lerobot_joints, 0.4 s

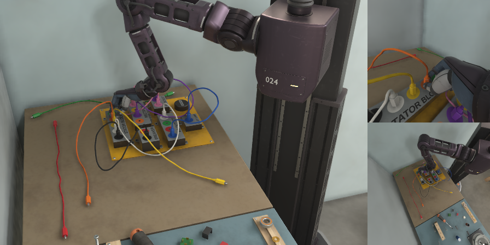R joints 150 70 124 131 -8 -78 -141, 204 -517 38, 56 -23 -80, -23 -97 12, 0, tips 10 32 103, 15 48 106, 5 38 52, -8 36 47, -18 35 42. Torso joints 643. Base. Camera 1192 296 829, -73 -41 -55, -48 88 -1
{"j1.pos": 149.8, "j2.pos": 70.3, "j3.pos": 123.8, "j4.pos": 130.5, "j5.pos": -8.2, "j6.pos": -78.4, "j7.pos": -140.7, "grip.pos": 0, "thumb_x.pos": 9.8, "thumb_y.pos": 31.9, "thumb_z.pos": 102.9, "index_x.pos": 14.8, "index_y.pos": 48.0, "index_z.pos": 106.4, "middle_x.pos": 5.3, "middle_y.pos": 37.7, "middle_z.pos": 52.5, "ring_x.pos": -8.1, "ring_y.pos": 35.7, "ring_z.pos": 46.8, "little_x.pos": -18.3, "little_y.pos": 34.9, "little_z.pos": 42.4, "t1.pos": 642.5, "forward.pos": 0.0, "left.pos": 0.0, "turn_left.pos": 0.0}

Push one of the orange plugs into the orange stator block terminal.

{"j1.pos": 148.6, "j2.pos": 70.0, "j3.pos": 117.3, "j4.pos": 126.3, "j5.pos": -24.6, "j6.pos": -74.7, "j7.pos": -138.6, "grip.pos": 0, "thumb_x.pos": 16.9, "thumb_y.pos": 62.4, "thumb_z.pos": 86.1, "index_x.pos": 21.2, "index_y.pos": 11.4, "index_z.pos": 83.4, "middle_x.pos": 5.3, "middle_y.pos": 37.7, "middle_z.pos": 52.4, "ring_x.pos": -9.0, "ring_y.pos": 35.4, "ring_z.pos": 47.0, "little_x.pos": -17.8, "little_y.pos": 34.1, "little_z.pos": 43.0, "t1.pos": 641.0, "forward.pos": 0.0, "left.pos": 0.0, "turn_left.pos": 0.0}
